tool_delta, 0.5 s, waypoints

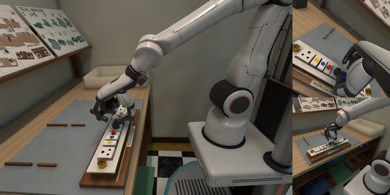R -140 339 484, -5 100 -2, -100 -4 7, 28, tips 23 32 155, 23 101 156, 9 61 105, -14 58 93, -31 57 83. Base. Camera 429, -3 45 89, 100 6 0

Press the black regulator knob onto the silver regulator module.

R460538431500500500501t500500500i500500499m499500501r500499500l500499502 B500499500
